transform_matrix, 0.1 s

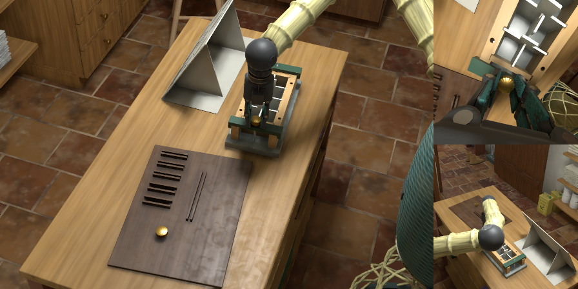R 636 -173 117, 0 0 -100, -98 -21 0, 29. Camera 345 1178 1415, 20 -67 -72, -95 -31 2
matrix: 0.212 -0.977 -0.001 0.636 -0.977 -0.212 -0.002 -0.173 0.001 0.002 -1.000 0.117; gripper: 0.029

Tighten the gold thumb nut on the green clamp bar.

matrix: 0.210 -0.978 0.005 0.636 -0.978 -0.210 0.003 -0.173 -0.002 -0.005 -1.000 0.118; gripper: 0.020
